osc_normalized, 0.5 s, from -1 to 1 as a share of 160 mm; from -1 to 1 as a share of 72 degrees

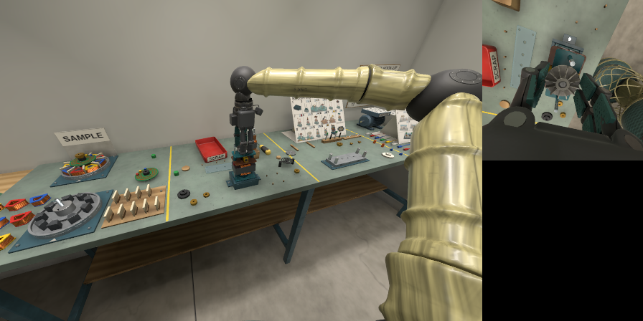R 679 -185 180, 0 -1 -100, -100 -6 0, 53. Base. Head -15 33. Camera 136 -24 479, 81 -22 -54, -27 -96 0

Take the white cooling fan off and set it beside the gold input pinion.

[0.001, -0.004, 0.058, 0.000, 0.000, 0.000, 0.16, 0.000, 0.000, 0.000, 0.000, 0.000]
